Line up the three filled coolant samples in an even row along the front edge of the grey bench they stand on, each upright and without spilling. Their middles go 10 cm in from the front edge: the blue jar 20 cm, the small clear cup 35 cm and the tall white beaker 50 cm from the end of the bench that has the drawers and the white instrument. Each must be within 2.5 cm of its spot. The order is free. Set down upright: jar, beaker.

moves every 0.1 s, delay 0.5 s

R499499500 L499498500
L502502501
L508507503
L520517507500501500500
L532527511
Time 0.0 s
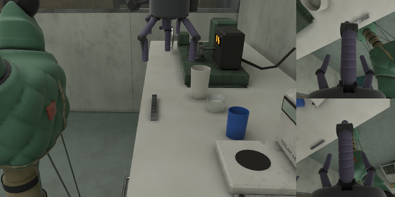C524 R511541400500600500496500400102e435440378 L514546505500600500496500400102e439441519

R499498499 L541535515500502500500
L546540517
L548541517500502499500
L548542517
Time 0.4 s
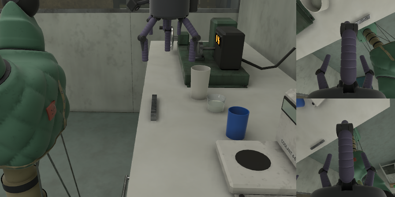C524 R511541400500600500496500400102e435441378 L517549506500600500496500400102e442443519

R498499500 L547541517501502499500
L547540517
L540534514
L530526511500501498500
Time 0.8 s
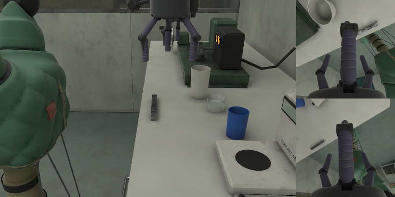C524 R511541400500600500496500400102e435440378 L532562511499600499494499400102e457456520

L518514507500501498500
hold
hold
hold
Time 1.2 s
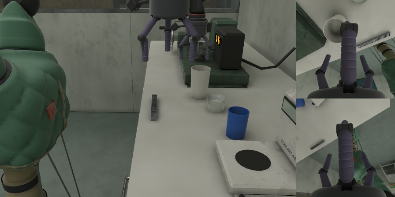C524 R511541400500600500496500400102e435440378 L549577517498600500492500400102e471475519

L499499499
hold
hold
hold
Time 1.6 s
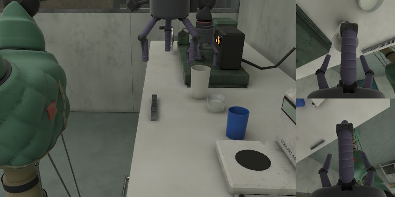C524 R511541400500600500496500400102e435440378 L553581519500600500491500400102e474481519

L497497499
hold
L498497499
hold
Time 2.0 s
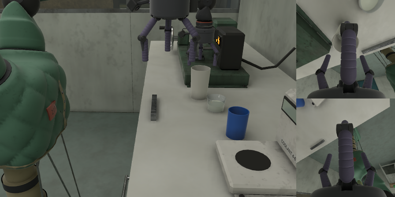C524 R511541400500600500496500400102e435440378 L554581519500600500491500400102e474481519

hold
L499505500
L500513500
L499522500
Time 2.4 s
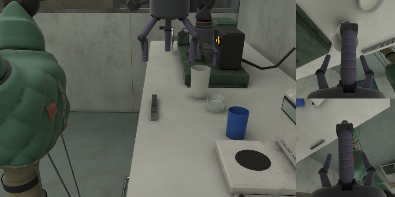C524 R511541400500600500496500400102e435440378 L553581519500600500491500400102e474480519

L499525499
L499523500
L499518500
L499511500
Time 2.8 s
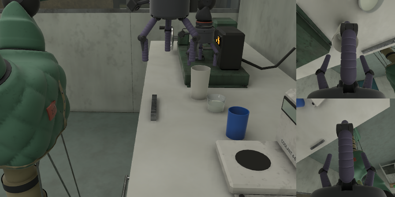C524 R511541400500600500496500400102e435440378 L553582519500600500491500400102e475481519

L499504499
hold
L498498499501500500460
hold
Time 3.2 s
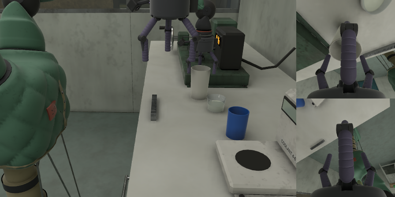C524 R511541400500600500496500400102e435440378 L553591519500600500491500400102e476487519

hold
hold
hold
hold
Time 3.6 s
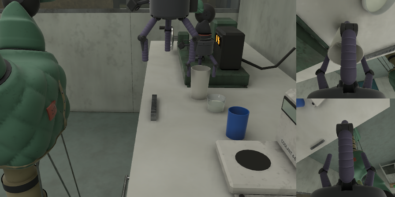C524 R511541400500600500496500400102e435440378 L554592519500600500491500400102e477488519

hold
hold
L499498499
L499493499
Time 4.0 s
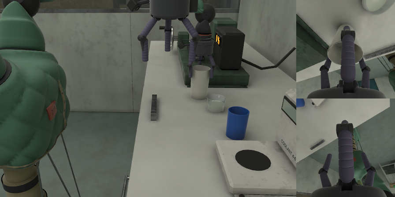C524 R511541400500600500496500400102e435440378 L553592519500600501491501400077e477487519

L499486499
L499474500
L499466500
L499466500
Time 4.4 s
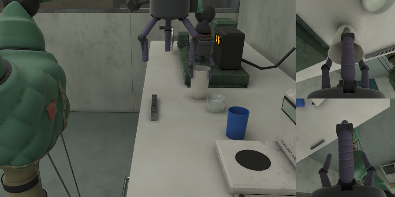C524 R511541400500600500496500400102e435440378 L553592519500600501491501400077e477487519

L499474500
L499484500
hold
hold
